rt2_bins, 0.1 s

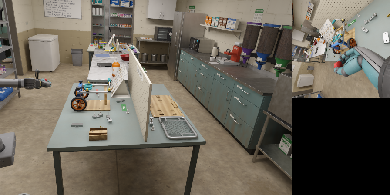R 412 192 320, -1 100 0, 82 0 -57, 17, tips 12 23 104, 18 53 105, 3 54 105. Base. Camera 389 -1365 831, 44 81 -38, 89 -44 8

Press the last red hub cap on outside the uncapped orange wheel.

0 128 128 128 128 128 128 248 128 128 128 128 128 128 128 128 128 128 145 120
